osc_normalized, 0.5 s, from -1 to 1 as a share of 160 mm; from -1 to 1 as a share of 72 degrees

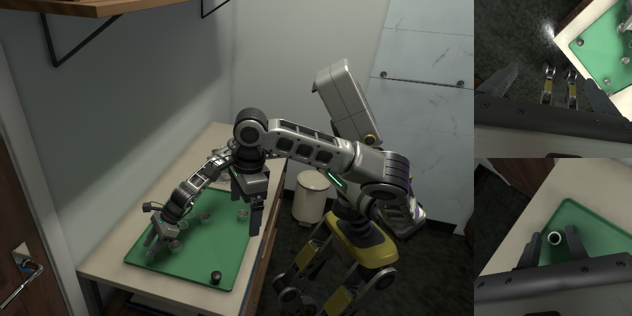R 702 -101 66, 58 11 -81, 19 -98 0, 40. L 494 176 402, 0 0 -100, 0 -100 0, 110. Base. Camera 706 674 869, -30 -80 -52, -94 33 5

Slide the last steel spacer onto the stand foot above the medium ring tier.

[-0.004, 0.003, -0.160, 0.000, 0.000, 0.000, 0.28, 0.000, 0.000, 0.000, 0.000, 0.000, 0.000, -1.00, 0.000, 0.000, 0.000]
